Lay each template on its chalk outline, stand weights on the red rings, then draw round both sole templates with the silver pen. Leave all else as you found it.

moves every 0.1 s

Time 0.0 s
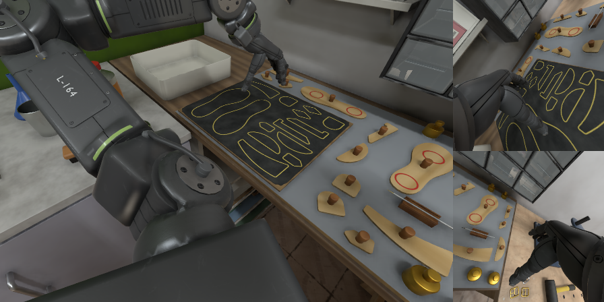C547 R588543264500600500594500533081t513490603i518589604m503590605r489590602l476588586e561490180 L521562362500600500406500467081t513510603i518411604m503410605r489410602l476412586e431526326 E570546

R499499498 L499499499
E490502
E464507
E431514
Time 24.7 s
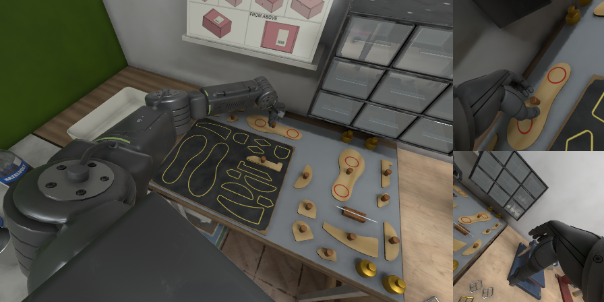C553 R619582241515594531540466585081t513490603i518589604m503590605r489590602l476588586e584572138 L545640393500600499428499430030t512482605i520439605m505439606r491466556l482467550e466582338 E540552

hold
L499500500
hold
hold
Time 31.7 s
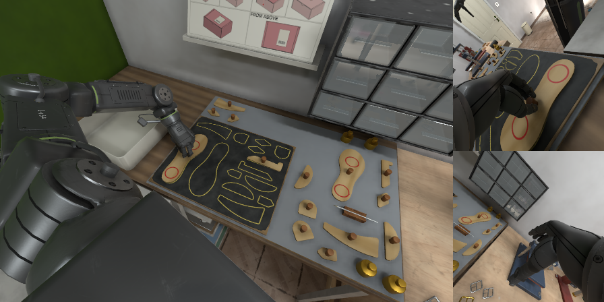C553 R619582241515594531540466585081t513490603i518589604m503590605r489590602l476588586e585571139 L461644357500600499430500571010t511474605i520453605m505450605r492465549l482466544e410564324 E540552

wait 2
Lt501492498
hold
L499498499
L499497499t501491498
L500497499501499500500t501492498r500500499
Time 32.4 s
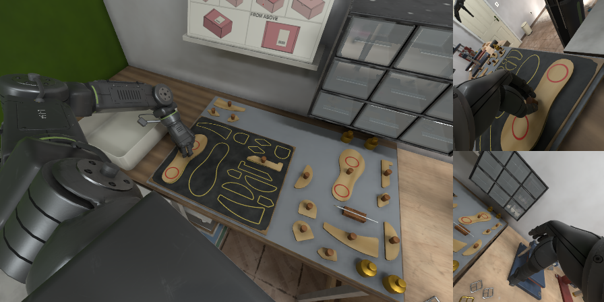C553 R619582241515594531540466585081t513490603i518589604m503590605r489590602l476588586e585571139 L461644357500600499430500571010t512474605i520453605m505450605r492465549l482466544e410564324 E540552

L500498499501498500500t500493498
L500498499500497500500
L500499499
L500501499500498500500
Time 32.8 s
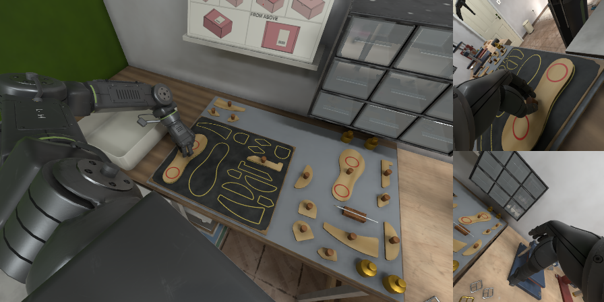C553 R619582241515594531540466585081t513490603i518589604m503590605r489590602l476588586e585571139 L462644357500600500428500569010t512474604i520453605m505450605r492465548l482465544e410563324 E540552

L500502499
L500502499
hold
L499500499
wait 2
Lt500497499m500503499
Lt500501500i500501500m500501500
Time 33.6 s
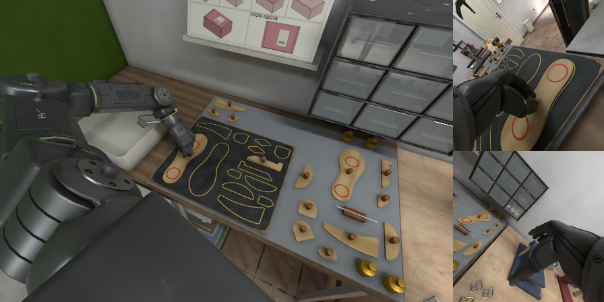C553 R619582241515594531540466585081t513490603i518589604m503590605r489590602l476588586e585572139 L462644357500600500427500569011t512475604i520453605m505450605r492465548l482465544e410563324 E540552

Li500499500m500499500
Lt500501500i500498500m500498500
Lt500502500i500497500m500497500
Lt500503500i500496500m500497500
Lt500508500i500488500m500492500r500501502l500501502
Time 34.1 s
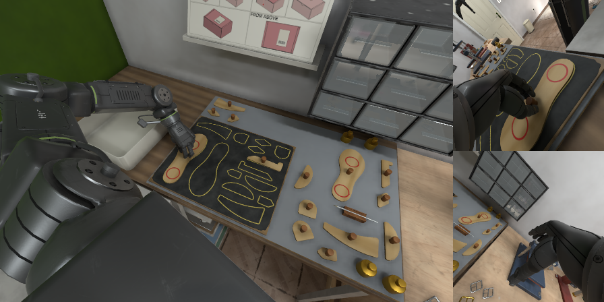C553 R619582241515594531540466585081t513490603i518589604m503590605r489590602l476588586e585572139 L462644357500600500427500569018t512478605i520449605m505446605r492465548l482466544e410563324 E540552

Lt501505500r500501504
Lr500501503
Lm500498500l500500501
Lr500500502l500500501
Ll500500501
Ll500500501
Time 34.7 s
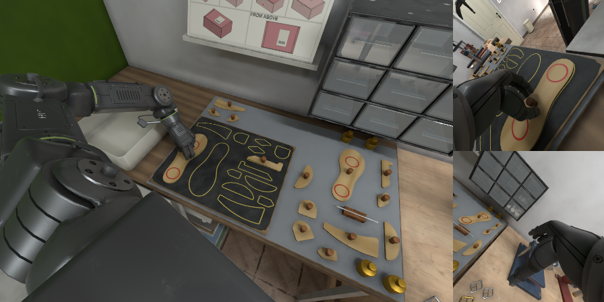C553 R619582241515594531540466585081t513490603i518589604m503590605r489590602l476588586e585571139 L462644357500600500427500569030t513482605i520439605m505440605r492466553l482466547e410563324 E540552

Lr500500503l501501503
L500498499
L500495499l500500501
L500490499l500500501
L499483499
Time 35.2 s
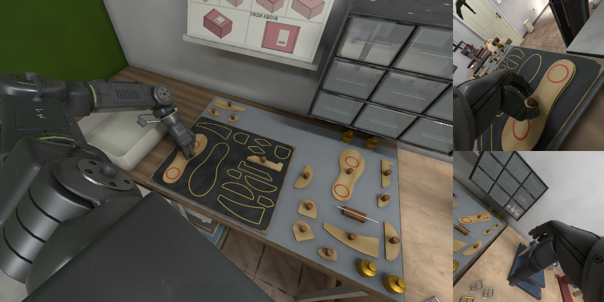C553 R619582241515594531540466585081t513490603i518589604m503590605r489590602l476588586e585571138 L462643357500600500427500569030t513482605i520439605m505440605r492466556l482467550e410563324 E540552

L502479507500494499500
L507479522500483499500
L512483536500470500500
L515490544500459500500
